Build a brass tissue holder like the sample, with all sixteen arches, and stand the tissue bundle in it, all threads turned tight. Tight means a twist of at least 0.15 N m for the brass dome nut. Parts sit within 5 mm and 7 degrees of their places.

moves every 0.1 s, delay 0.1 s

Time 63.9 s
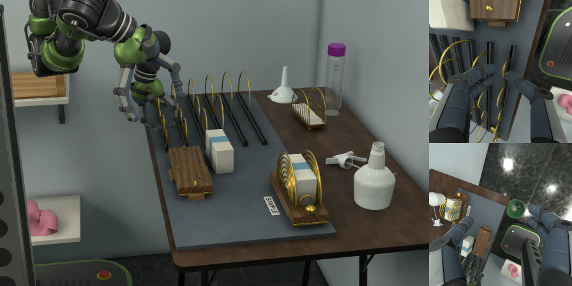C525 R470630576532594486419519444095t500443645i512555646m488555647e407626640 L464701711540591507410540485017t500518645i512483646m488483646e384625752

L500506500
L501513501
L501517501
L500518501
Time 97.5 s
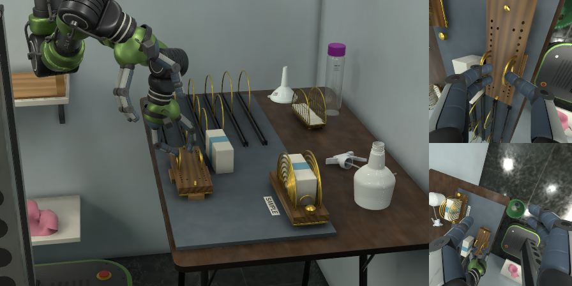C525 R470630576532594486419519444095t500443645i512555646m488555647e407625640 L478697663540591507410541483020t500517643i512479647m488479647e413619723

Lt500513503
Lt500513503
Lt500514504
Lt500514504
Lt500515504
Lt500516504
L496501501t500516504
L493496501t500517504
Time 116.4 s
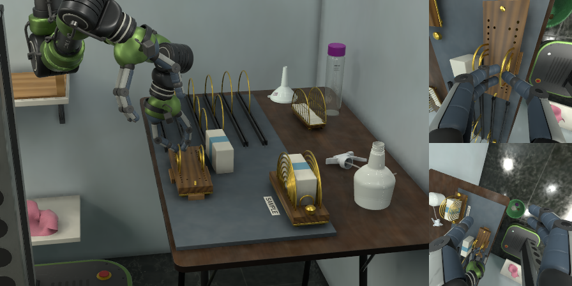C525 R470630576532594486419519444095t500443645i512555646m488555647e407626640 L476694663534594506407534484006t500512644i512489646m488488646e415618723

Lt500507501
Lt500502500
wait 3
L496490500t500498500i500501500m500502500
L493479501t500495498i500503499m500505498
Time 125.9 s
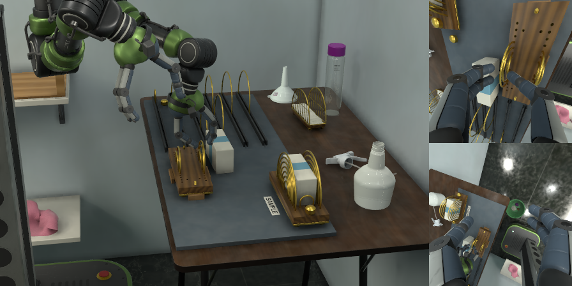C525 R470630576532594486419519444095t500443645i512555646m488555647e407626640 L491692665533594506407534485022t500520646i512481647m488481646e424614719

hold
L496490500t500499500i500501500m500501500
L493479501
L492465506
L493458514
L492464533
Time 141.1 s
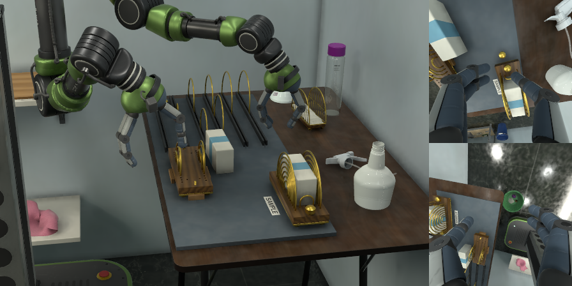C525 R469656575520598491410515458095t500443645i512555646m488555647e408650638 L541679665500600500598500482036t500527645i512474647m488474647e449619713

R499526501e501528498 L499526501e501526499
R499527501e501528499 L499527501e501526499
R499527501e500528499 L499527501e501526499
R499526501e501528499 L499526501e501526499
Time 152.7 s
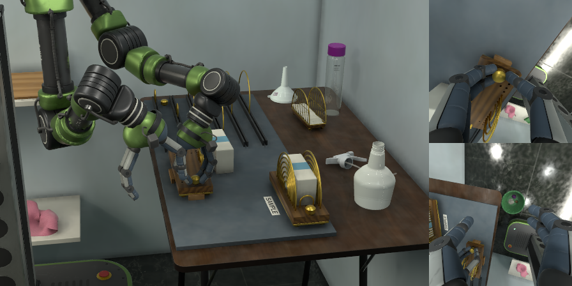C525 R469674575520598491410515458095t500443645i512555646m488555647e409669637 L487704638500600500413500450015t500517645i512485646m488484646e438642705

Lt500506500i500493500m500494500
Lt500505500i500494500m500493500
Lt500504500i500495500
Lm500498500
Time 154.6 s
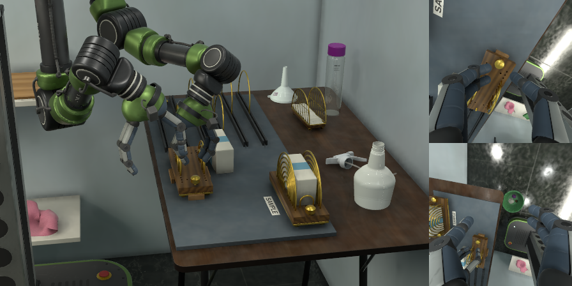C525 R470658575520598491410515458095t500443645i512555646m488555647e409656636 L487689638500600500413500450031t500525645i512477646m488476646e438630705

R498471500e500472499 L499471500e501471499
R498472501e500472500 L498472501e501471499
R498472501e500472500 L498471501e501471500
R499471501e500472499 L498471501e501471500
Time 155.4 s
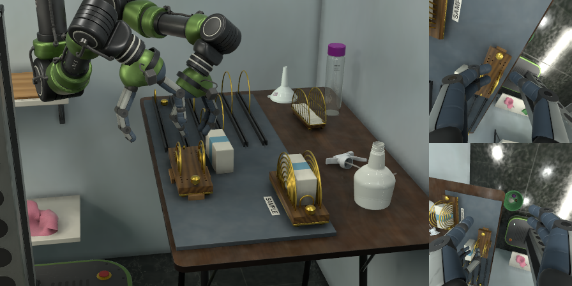C525 R469640575520598491410515458095t500443645i512555646m488555647e409638636 L487671638500600500413500450031t500525645i512477646m488476646e438612705

R499471501e500472499 L499471501e501471499
R499471501e501472499 L499471501e501471499
R499471501e500472499 L499471501e501471499
R499472501e500472500 L499472501e501471499
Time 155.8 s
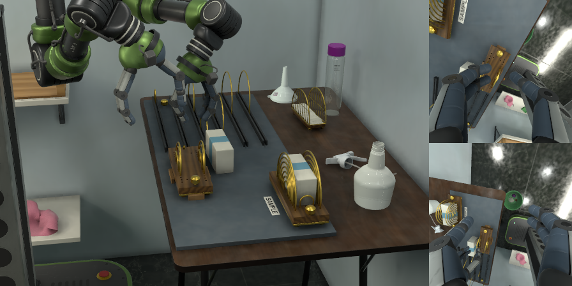C525 R470631575520598491410515458095t500443645i512555646m488555647e409629636 L487661638500600500413500450031t500525645i512477646m488476646e438603705

R499472501e500472500 L499472501e501471499
R498472501e500472499 L499471501e501471499
R498471501e500472499 L499471501e501471499
R498472501e500472500 L498472501e501471499
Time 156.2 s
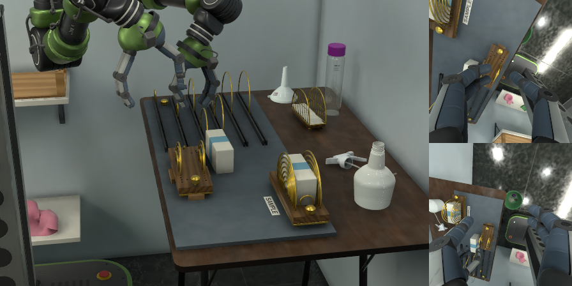C525 R470622575520598491410515458095t500443645i512555646m488555647e409620636 L487652638500600500413500450031t500525645i512477646m488476646e438593705

R499473501e500472501 L498474501e501471499
R499477501e499472503 L498477501e501471499
R499482501e499477503 L499482501e501475499
R499488501e499484502 L499488501e501483499
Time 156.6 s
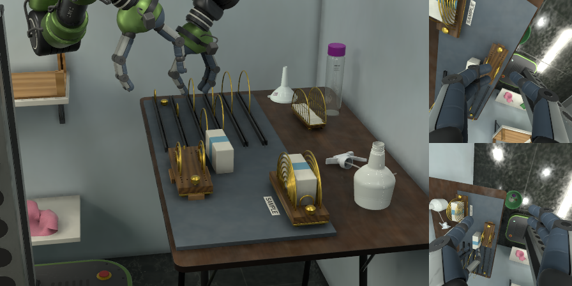C525 R470614575520598491410515459095t500443645i512555646m488555647e409611636 L487644638500600500413500450031t500525645i512477646m488476646e438584705

hold
hold
hold
hold
R502511512500497501500t500509500i500491500m500492500 L498487501
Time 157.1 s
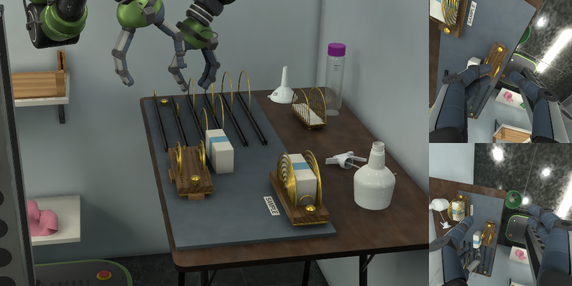C525 R470612575520598491410515459095t500443645i512555646m488555647e409607637 L487643638500600500413500450031t500525645i512477646m488476646e438580705

R505526524501494502500t500513500i500487500m500488500 L499476503
R509540536501490503500t500513500i500487500m500488500 L501465509500498500500
R511547542501488504500t500513500i500487500m500488500 L504463519500496500500
R512551545501487504500t500512500i500488500m500488500 L510476537500492500500
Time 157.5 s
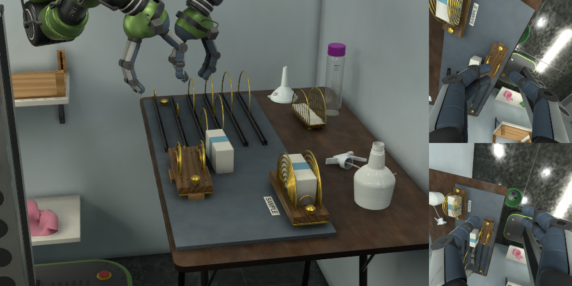C525 R472621582518598493413513452070t500456645i512543646m488544647e406607642 L488635639500600500414500450031t500525645i512477646m488476646e438581705

R513553547502487504500t500512500i500488500m500488500 L515494553500489500500
R513554547502487504500t500512500i500488500m500488500 L518510563500487500500
R513554547501487504500t500501500i500500501m500499500 L519518567500486500500
R513554546501487504500t500507499i500495500m500494499 L520521568500486500500
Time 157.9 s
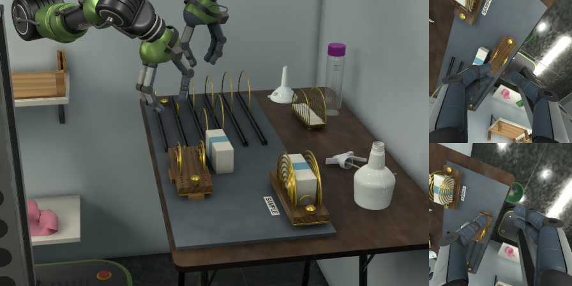C525 R476638597514599497420509440042t500470645i512529646m488530647e399606650 L492633655500600500420500440031t500525645i512477646m488476646e436587714

R512554546501487504500t500503500i500497500m500496500 L520523568500485500500
R513554546501487504500t500504500i500495500m500495500 L520523568500485500500
R513554547501487504500i500498500m500499500 L519523567501485500500
R513554547500487504500t500511497i500491498m500492498 L519523567501486500500
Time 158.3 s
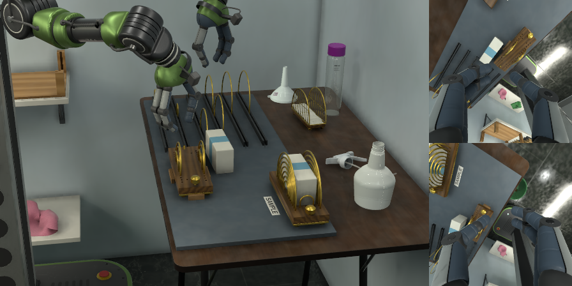C525 R480656612509600500430506429035t500474645i512526647m488526647e393606651 L499641677500600499431499427031t500525645i512477646m488476646e433593726

R513553547500487504500t500501500i500498500m500498500 L519523568501486500500
R513553546500487504500t500506499i500494499m500494499 L520523568500486500500
R512554545500488504500t500496502i500502501m500502501 L520523568500485500500
R511556541500489503500 L520523568500485500500
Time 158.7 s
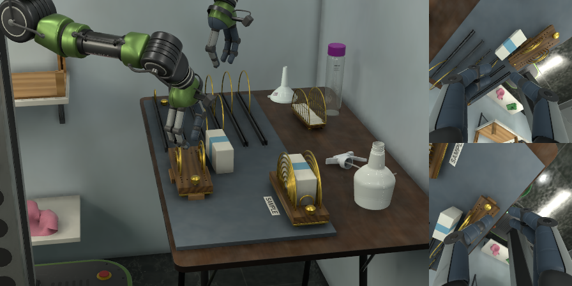C525 R484674627503600500440502420025t500479644i512521646m488522646e392606646 L505649699499600499444499417031t500525645i512477646m488476646e431596736

R510558536500490503500t500496501i500503501 L519523566501485499500
R506553524 L517520559501487499500
R503544513i500501500 L513516549501490499500
R500528505 L508510532500494500500
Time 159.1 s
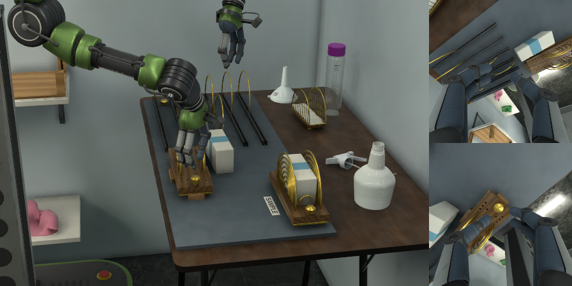C525 R487693638500600500449500414031t500475645i512523647m488524647e399607642 L511656720500600500458499409031t500525645i512477646m488476646e432597744

L503504517500497500500
R499504500 L500501506
hold
hold
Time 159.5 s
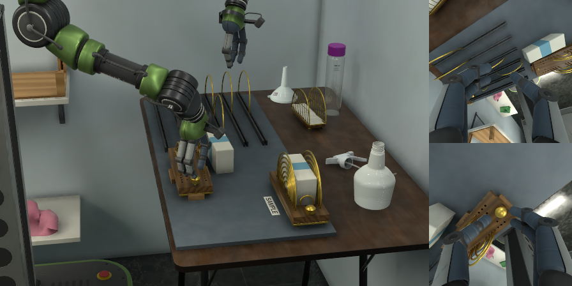C525 R487698639500600500449500414032t500475645i512524647m488524647e401607641 L512658726500600499462499408031t500525645i512477646m488476646e433597747

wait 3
R500499500
hold
hold
R498505500t500502500i500498500m500498500
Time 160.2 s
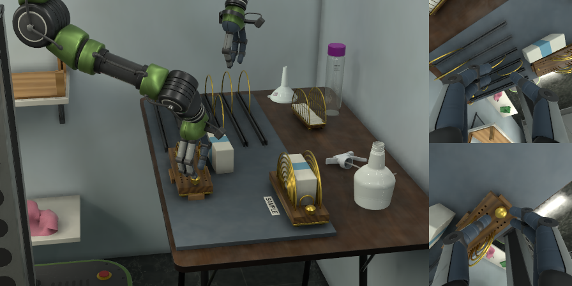C525 R488698639500600500449500414032t500475645i512524647m488524647e401607641 L512658726500600500462499408031t500525645i512477646m488476646e433597747

R498512500t500508498i500494499m500494499
R498516500t500503499i500497499m500498499
R499516500t500509497i500493498m500493498
R499511500t500497501i500501501m500501501
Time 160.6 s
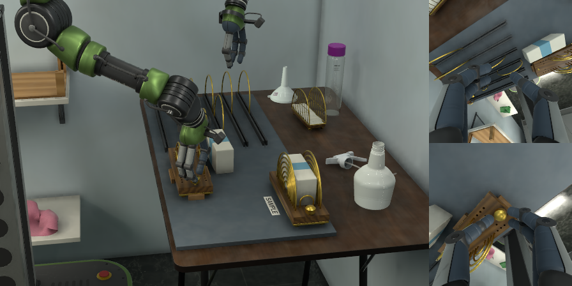C525 R487702638500600500449500414023t500480644i512520646m488520646e403607641 L512658726500600500462499408031t500525645i512477646m488476646e433597747

hold
Rt500495502
Rt500498501i500502500
hold
hold
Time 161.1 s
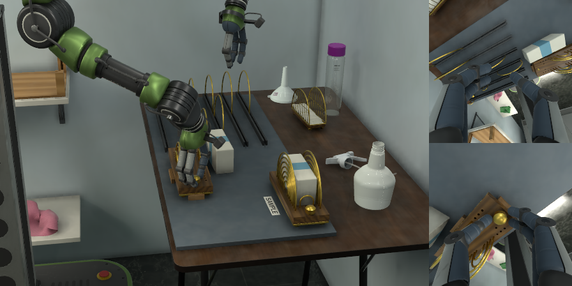C525 R487704638500600500449500414027t500477646i512521647m488521647e404607641 L512658726500600500462499408031t500525645i512477646m488476646e433597747

R499499500500489500500t500501500
R499499500500477500500
R500499500500461500500
R499500500500448500500
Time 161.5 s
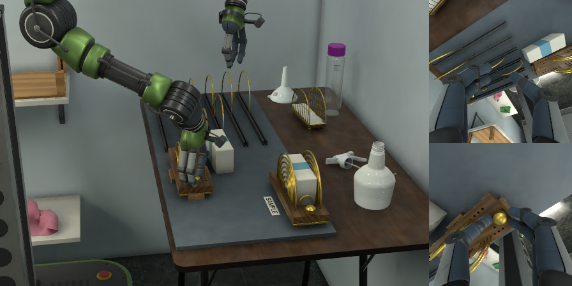C525 R487704638500600500462500408027t500477646i512522647m488521647e406607640 L512658726500600500462499408031t500525645i512477646m488476646e433597747

R500499500500438500500
R499499501500433500500
R500499501501430500500
R499499501501429501500
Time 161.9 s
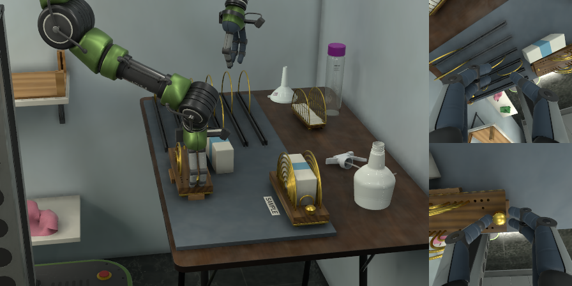C525 R487704638501600499529499404027t500478646i512522647m488521647e416607638 L512658726500600500462499408031t500525645i512477646m488476646e433597747

R499498501500429501500
R499498501500429501500
R499498501500429501500
R499499501500429501500
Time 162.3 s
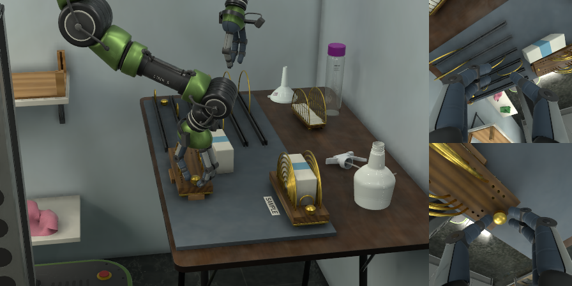C525 R487704638501600500589499454027t500478646i512522647m488521647e427605637 L512658726500600500462499408031t500525645i512477646m488476646e433597747

R499499501500429501500
R499499501500429501500
R499499501499429500500
R499499501499429500500
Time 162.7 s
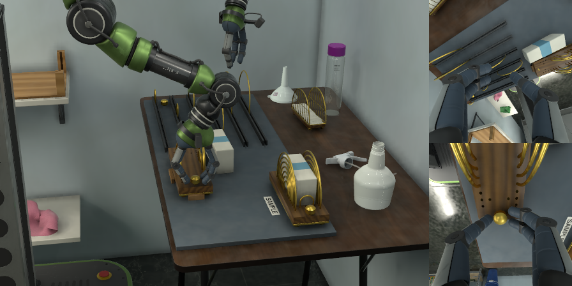C525 R487704638500600501595500531027t500478646i512522647m488521647e430605640 L512658726500600500462499408031t500525645i512477646m488476646e433597747

R498499501499429500500
R498499500499429500500
R498499500499429500500
R498499500499429500500
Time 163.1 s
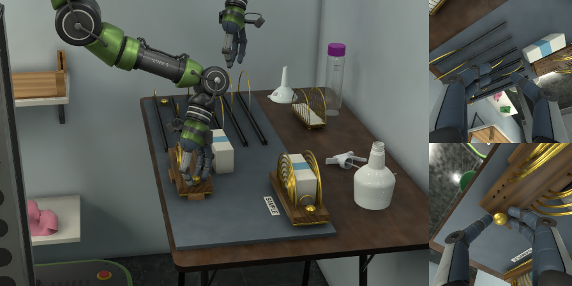C525 R487704638500600500544500590027t500478646i512522647m488521647e422606642 L512658726500600500462499408031t500525645i512477646m488476646e433597747

R498499500499429500500
R498499500500429500500
R498499500500429500500
R499499500500430499500
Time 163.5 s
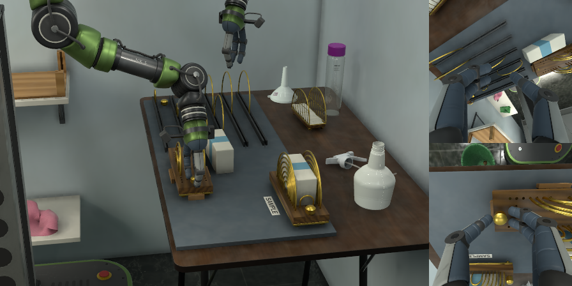C525 R487704639499600500466499594027t500478646i512522647m488521647e409607640 L512658726500600500462499408031t500525645i512477646m488476646e433597747

R499499500500435499500
R499499500500441498500
R499499499500449498500
R500499499500457498500
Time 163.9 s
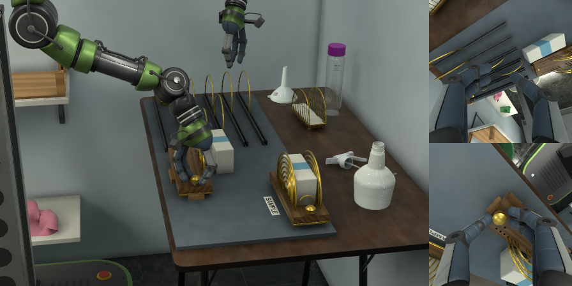C525 R487704639498600500412499548027t500478646i512522647m488521647e398607639 L512658726500600500462499408031t500525645i512477646m488476646e433597747

R500499499500471498500
hold
R500499499
hold
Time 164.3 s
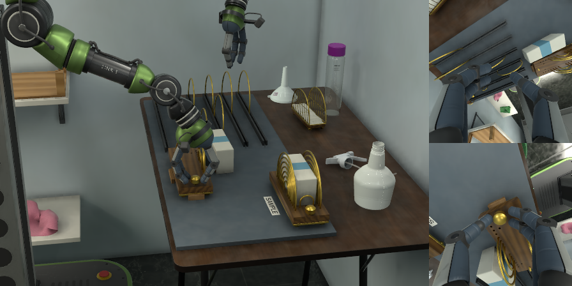C525 R487704639500600500402500519027t500478646i512522647m488521647e394606639 L512658726500600500462499408031t500525645i512477646m488476646e433597747

hold
R499499500
hold
R499499500500504500500t500506500i500495500m500495500
R500499500500512500500
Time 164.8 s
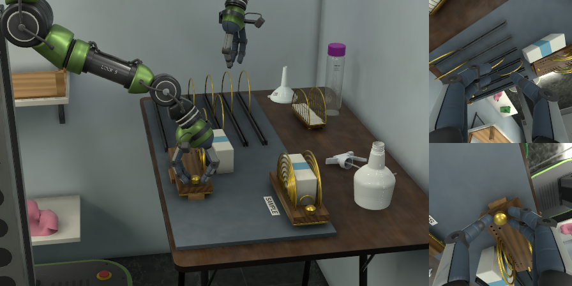C525 R487704638500600500402500518026t500478646i512521647m488521647e394606639 L512658726500600500462499408031t500525645i512477646m488476646e433597747

R500499500500522500500i500495500m500495500
R500500500500531501500t500502499i500499500m500499500
R499500499500539500500t500506497i500497498m500496498
R499499499499547500500t500511495i500494497m500493497
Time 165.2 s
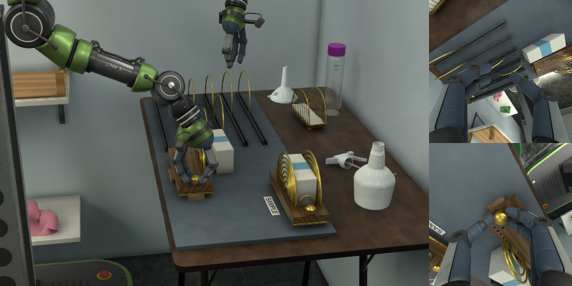C525 R487704638499600500409499541018t500482646i512517646m488516647e395607639 L512658726500600500462499408031t500525645i512477646m488476646e433597747

R499499500499555500500t500512495i500493497m500492497
R500498500499563500500t500514495i500493498m500492497
R500498500499569500500t500514495i500493498
R500498501499572500500t500514494i500492497m500490496
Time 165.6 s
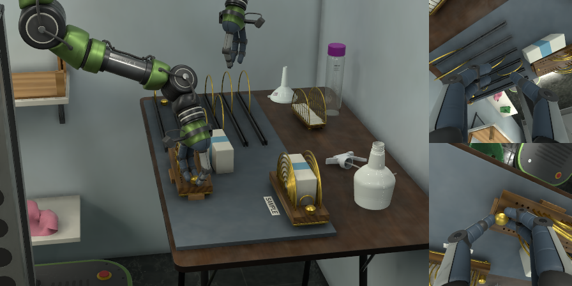C525 R487704638499600500450499586013t500484644i512515645m488514646e402607639 L512658726500600500462499408031t500525645i512477646m488476646e433597747

R500498501499572500500i500491497
R500498501499572500500
R500498501500572500500
R501498501500573500500
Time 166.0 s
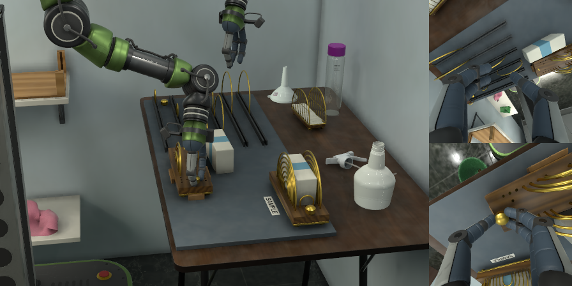C525 R487704638500600500527500596013t500485644i512515645m488514645e415607641 L512658726500600500462499408031t500525645i512477646m488476646e433597747

R501498501500573501500
R501498501500573501500
R502498500501572501500
R501498500501572500500
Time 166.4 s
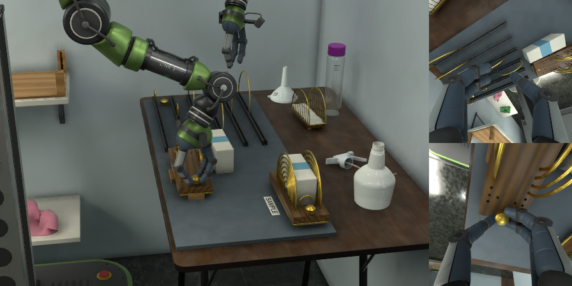C525 R487704638500600499589500546013t500484644i512515645m488514645e427605642 L512658726500600500462499408031t500525645i512477646m488476646e433597747

R501498500501573500500
R501497499501573500500
R501497499501573500500
R501498499501573500500
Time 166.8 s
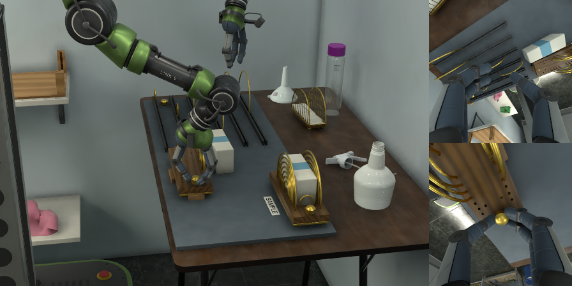C525 R487704638500600500595500469013t500484644i512515645m488514645e430605639 L512658726500600499462499408031t500525645i512477646m488476646e433597747

R501498499500573499500
R501498499500574499500
R500498499501574499500
R500497499501574499500
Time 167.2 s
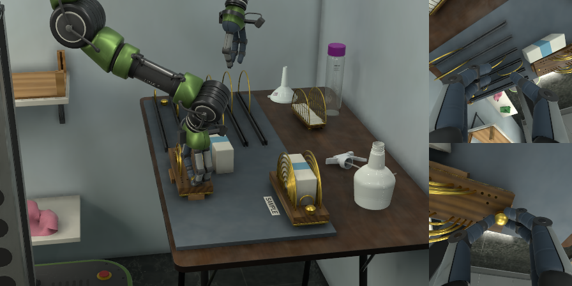C525 R487704639499600499543499410013t500484644i512514645m488513645e422606637 L512658726500600499462499408031t500525645i512477646m488476646e433597747

R500497498501574498500
R500498499500574498500
R499498499500572498500
R499497499500570498500
